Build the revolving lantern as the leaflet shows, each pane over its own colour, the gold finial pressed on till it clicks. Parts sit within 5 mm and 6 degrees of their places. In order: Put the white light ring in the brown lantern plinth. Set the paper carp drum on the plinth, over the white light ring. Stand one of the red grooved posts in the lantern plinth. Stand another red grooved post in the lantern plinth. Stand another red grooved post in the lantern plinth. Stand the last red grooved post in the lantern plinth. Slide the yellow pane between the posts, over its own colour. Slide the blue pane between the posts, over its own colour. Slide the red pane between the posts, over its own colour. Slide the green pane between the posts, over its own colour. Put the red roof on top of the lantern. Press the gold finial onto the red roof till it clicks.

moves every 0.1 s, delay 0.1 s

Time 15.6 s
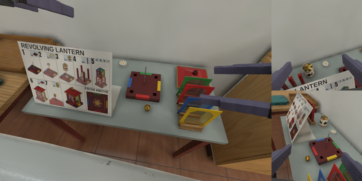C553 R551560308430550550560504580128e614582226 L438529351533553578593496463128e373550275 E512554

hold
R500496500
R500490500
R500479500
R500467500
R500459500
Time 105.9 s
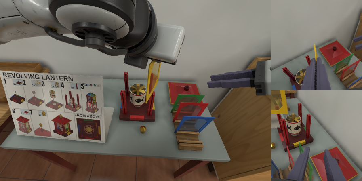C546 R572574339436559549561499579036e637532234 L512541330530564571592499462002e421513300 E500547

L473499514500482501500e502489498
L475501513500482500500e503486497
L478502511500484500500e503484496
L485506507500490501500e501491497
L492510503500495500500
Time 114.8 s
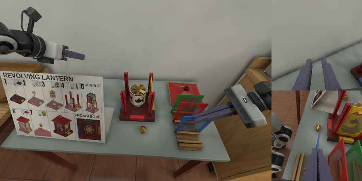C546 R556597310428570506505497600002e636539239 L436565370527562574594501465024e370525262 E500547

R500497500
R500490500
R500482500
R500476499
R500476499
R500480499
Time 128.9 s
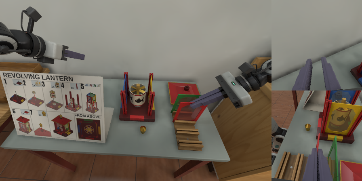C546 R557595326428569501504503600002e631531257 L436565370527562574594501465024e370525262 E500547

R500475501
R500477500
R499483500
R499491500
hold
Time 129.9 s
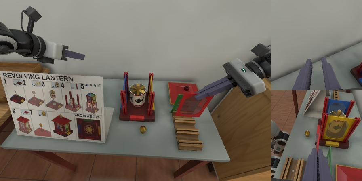C546 R557580327428569501504503600002e632528256 L436565370527562574594501465024e370525262 E500547

R497454502
R491449504501500500500e496484507
R483449507
R474454512
R466461516501500501500
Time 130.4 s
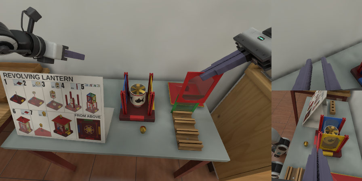C546 R550554330428569502504502600002e629520261 L436565370527562574594501465024e370525262 E500547

R459469519
R455475520e477482530
R453480521e474481529
R454483522501501500500
R455490521
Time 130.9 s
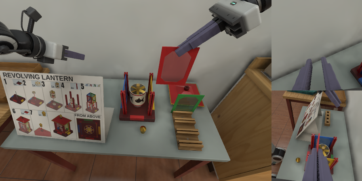C546 R526541341428569502504502600002e615511278 L436565370527562574594501465024e370525262 E500547

R459499519
R475509512501501501500
R491515506
R499511501
R501505500
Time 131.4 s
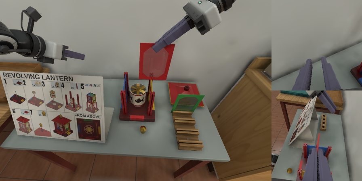C546 R514544346427568504505500600002e608511285 L436565370527562574594501465024e370525262 E500547

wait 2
R500500500
hold
R499500499
R495501495
R489502491
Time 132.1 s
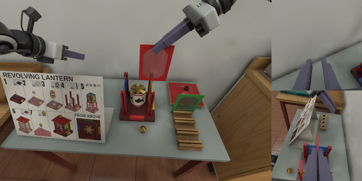C546 R514545346427569504505500600002e608511285 L436565370527562574594501465024e370525262 E500547

R482503487
R477504483
R475504481500499500500e497493500
R477504482
R482505486
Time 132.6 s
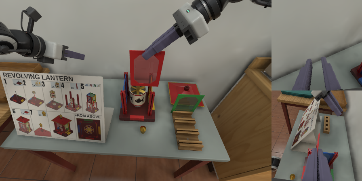C546 R503547338427569503505500600002e607509285 L436565370527562574594501465024e370525262 E500547

R487506490
R494508495
R498509498
R500508500500500500500
R501507501
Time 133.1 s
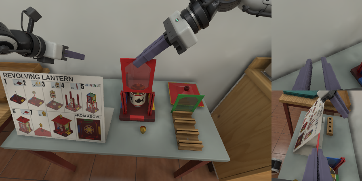C546 R498551334427569503505500600002e606510285 L436565370527562574594501465024e370525262 E500547

hold
R500502500
hold
hold
R500507500
R500516500
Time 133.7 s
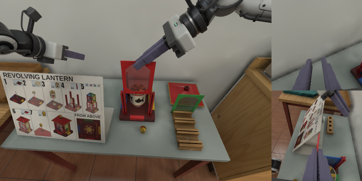C546 R498553334427569503505500600002e606511286 L436565370527562574594501465024e370525262 E500547

R501529500
R501538500
R500543500
R500543500e500513503
R501543501e498513504
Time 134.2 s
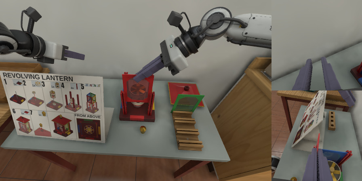C546 R498571334427569503504500600002e607519287 L436565370527562574594501465024e370525262 E500547

R500540500e497517505
R500532500501501499500e499515503
R500522500e499510502
R501514500e498505502
R501511500
